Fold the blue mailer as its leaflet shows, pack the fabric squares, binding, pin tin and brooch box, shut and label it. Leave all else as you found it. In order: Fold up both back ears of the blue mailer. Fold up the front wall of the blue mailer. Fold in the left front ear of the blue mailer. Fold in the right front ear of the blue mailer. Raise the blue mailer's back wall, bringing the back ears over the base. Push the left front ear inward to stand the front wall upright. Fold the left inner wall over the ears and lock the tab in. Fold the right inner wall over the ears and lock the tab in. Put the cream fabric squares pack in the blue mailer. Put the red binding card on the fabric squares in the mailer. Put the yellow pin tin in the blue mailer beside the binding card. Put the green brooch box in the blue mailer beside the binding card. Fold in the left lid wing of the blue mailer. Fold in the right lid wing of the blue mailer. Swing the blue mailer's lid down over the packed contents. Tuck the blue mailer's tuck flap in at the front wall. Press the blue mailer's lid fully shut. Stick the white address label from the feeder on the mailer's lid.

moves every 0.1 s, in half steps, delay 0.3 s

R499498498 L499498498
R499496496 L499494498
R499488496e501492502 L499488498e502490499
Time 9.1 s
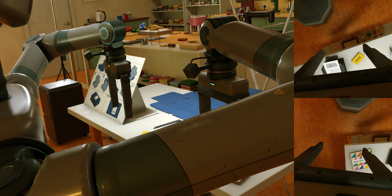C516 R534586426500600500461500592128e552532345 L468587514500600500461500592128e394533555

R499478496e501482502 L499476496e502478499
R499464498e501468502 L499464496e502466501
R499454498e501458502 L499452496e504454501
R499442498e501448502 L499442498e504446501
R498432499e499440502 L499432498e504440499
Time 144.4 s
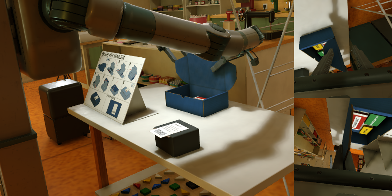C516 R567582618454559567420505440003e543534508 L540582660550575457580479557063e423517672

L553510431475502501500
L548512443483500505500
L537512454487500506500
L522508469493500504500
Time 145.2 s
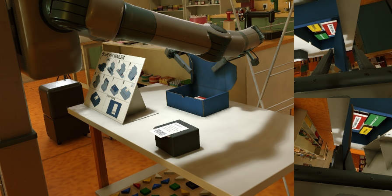C516 R567582619456559568419505442003e543534507 L551586640549559436582494557064e436529663

R504498486497500497519 L499496498502500499460
R515498473494500493500 L499498496501500498460
R538496442484502486500e520470474 L497498497503500497460
R557496413476502480500e527456457 L496498495503500495500
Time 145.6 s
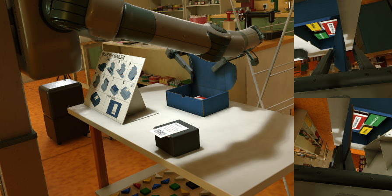C516 R567582619456559568418505442003e543534507 L551586640549559435582495557064e437529663

R576494387468504474500e534444445 L497498497503500497460
R585494376465504471500e532440445 L497498497501500498490
R596490385467504466500 L497498497502500499493
R601486407471504463500 L499498496500500500493
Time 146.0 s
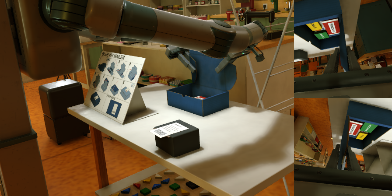C516 R573582610461568563418506442022e546531502 L552586639550559436582492557014e436529663

R600484455482504459500 L499498496500500500493
R592482503495504460500 L499498496500500500495
R563486547508502469500 L498498499500500500495
R527494567514500482500 L498498499500498500495
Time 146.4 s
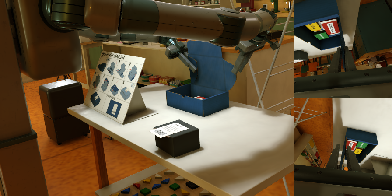C516 R588581593476583550419511443022e551522492 L551586639550559436582492557011e435530663

R499502563517498493500
R483506551515498500500
R482504530
hold
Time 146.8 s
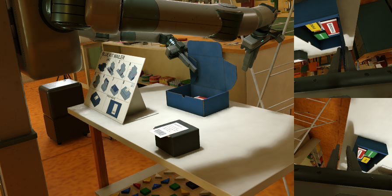C516 R598579599490584553421525444022e550519497 L551586639550559436582492557011e436530663

hold
hold
hold
hold
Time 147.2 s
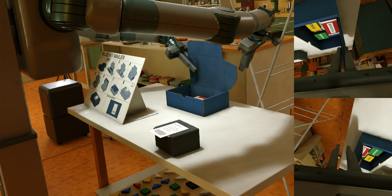C516 R596581604489582557421528445022e549521500 L551586639550559436582492557011e435530663

R496498495500500500540
R492498494500500500540
R477500486501498502538e504502484
R460502478502496506500e507508467 Le511496495
R444504470506494513500
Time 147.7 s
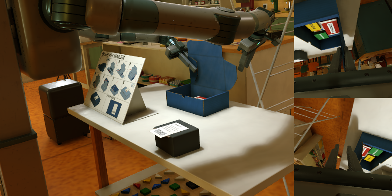C516 R596581604489582557421528445042e549521500 L551586639550559437582492557011e435530663

R433506469510492520500
R424508480514492527500
R420508496515492531500 L500498500500498500500
R419506517518492532500
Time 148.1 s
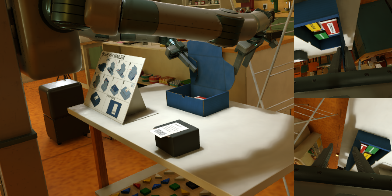C516 R590581602485580558421526444064e550522494 L551586639550559436582492557011e435529663

R427504535519492532500
R436502551521492529500 L502498501
R445502561520494526500
R451506568514496521500
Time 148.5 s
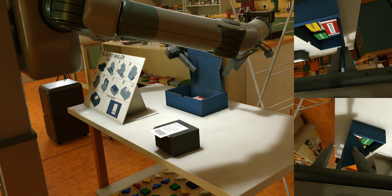C516 R579583601471571564420518443064e549529489 L551586639548559435583492555011e436529663

R456512566507498517500e474508584
R464512556502500514500
R472510541498500509500
R482506524
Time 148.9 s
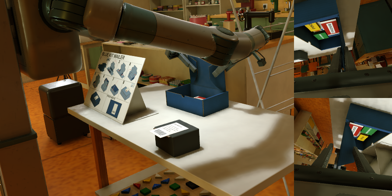C516 R571584610459560569420513441064e546535496 L551586640550559436582492557011e436529663

hold
hold
hold
R498498499
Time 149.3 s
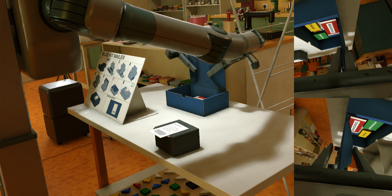C516 R567586617456558568420508441064e543535505 L551586640550559436582492557011e436529663

hold
R498498499500502500460 L497496497500500500514
R498498499500500500460 L492492502
R499498496502500499460 L482482511
R497498497504500499475 L466462535
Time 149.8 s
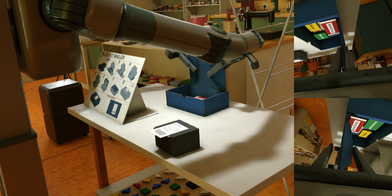C516 R567586618456559568420508441060e543535505 L551586639550559436582492557011e435529663

R493498496505498496500 L448444552
R492498492509496493500 L437428566502500499500
R489498491510494491500 L437418570e453452534
R489498491512494490500 L453412561505500503500
